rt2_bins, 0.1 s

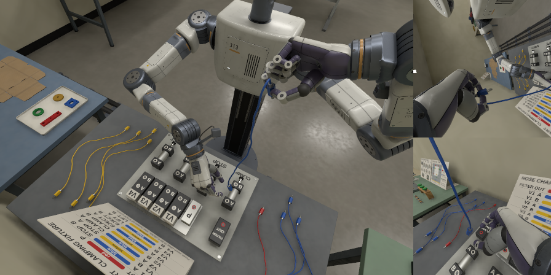R 543 135 210, -22 58 -78, 93 37 1, 20, tips 15 22 124, 15 71 126, 6 44 74, -10 40 66, -21 39 60. L 488 165 613, 63 -53 -57, 64 77 0, 2, tips 18 -36 106, 18 -60 106, 6 -46 63, -11 -43 56, -22 -42 51. Base. Camera 814 210 897, -51 -26 -82, -50 87 3

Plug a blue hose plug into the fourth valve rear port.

0 125 133 130 127 129 130 202 128 128 128 128 128 128 128 128 128 128 128 128 128 128 128 128 128 128 128 128 128 255 128 128 128 128 128 128 128 128 128 128 128 128 128 128 128 128 128 128
